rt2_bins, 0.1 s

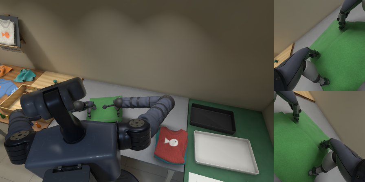R 519 -110 22, -1 0 -100, 98 20 -1, 96, tips 21 -9 123, 21 106 124, 4 103 126, -12 107 122, -28 104 102. L 524 86 21, -1 0 -100, -97 25 1, 96, tips 18 8 123, 21 -104 125, 4 -103 126, -12 -106 122, -28 -104 102. Base. Camera -252 -196 1020, 69 -7 -72, -11 -99 -2

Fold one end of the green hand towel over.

0 128 128 131 128 128 128 0 126 127 129 128 128 128 128 128 128 128 128 128 128 127 128 128 128 131 129 129 128 2 127 129 128 128 128 128 128 127 128 128 128 128 128 128 128 128 128 128
